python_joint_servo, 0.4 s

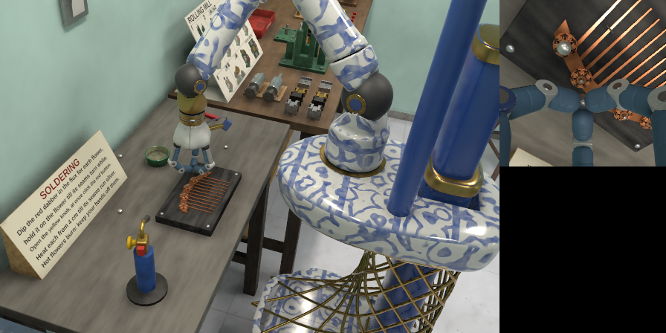R joints 21 39 45 121 -44 39 -50, 433 109 61, -1 0 -100, -24 97 0, 6, tips 0 -11 132, 10 5 132, -10 5 132. Torso joints 541. Base. Camera 59 994 821, 20 -77 -61, -95 -30 6
arm.servo_j([0.361, 0.672, 0.780, 2.108, -0.768, 0.679, -0.871])
arm.gripper.move(0.006)
arm.move_thumb(0.000, -0.011, 0.132)
arm.move_index(0.010, 0.005, 0.132)
arm.move_middle(-0.010, 0.005, 0.132)
torso.move(0.541)
base.move(0.000, 0.000, 0.000)

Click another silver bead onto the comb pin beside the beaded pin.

arm.servo_j([0.345, 0.713, 0.747, 2.120, -0.835, 0.641, -0.820])
arm.gripper.move(0.000)
arm.move_thumb(0.000, -0.002, 0.126)
arm.move_index(-0.003, -0.002, 0.121)
arm.move_middle(0.003, -0.001, 0.122)
